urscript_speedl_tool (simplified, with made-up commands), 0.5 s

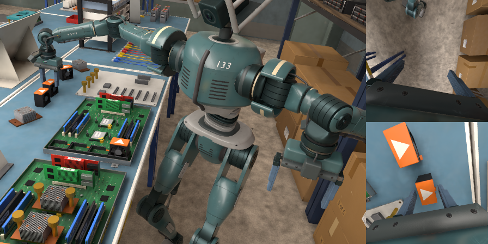R -532 628 1311, -1 100 0, -98 -1 21, 54. L 315 461 526, 0 100 0, 94 0 -35, 110. Base. Camera 679, 6 50 86, 99 -12 0

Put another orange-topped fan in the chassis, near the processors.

right: speedl(in_tool([0.000, 0.000, 0.006, 0.00, 0.00, 0.00]), a=5)
right: rq_move(255)
left: speedl(in_tool([0.000, 0.000, 0.000, 0.00, 0.00, 0.00]), a=5)
left: rq_move(0)
set_base([0.000, 0.000, 0.000])
